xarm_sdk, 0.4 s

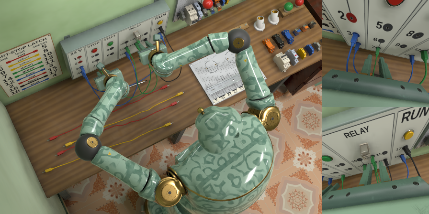R 633 -69 1057, 78 -16 -60, -20 -98 0, 21. L 658 129 975, 69 -10 -71, -14 -99 0, 21. Base. Camera 17 493 2606, 21 -27 -94, -60 -79 10
right.set_servo_cartesian([632.6, -69.5, 1056.8, -179.6, -53.0, -11.9])
right.set_gripper_position(160)
left.set_servo_cartesian([658.0, 129.0, 974.7, -180.0, -44.5, -8.1])
left.set_gripper_position(160)
base.move(0.0, 0.0, 0.0)

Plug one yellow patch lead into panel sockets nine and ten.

right.set_servo_cartesian([571.1, -84.1, 1061.1, -178.7, -50.9, -25.6])
left.set_servo_cartesian([602.2, 177.5, 1013.4, -180.5, -44.0, 4.7])
base.move(-0.1, 0.0, 0.0)
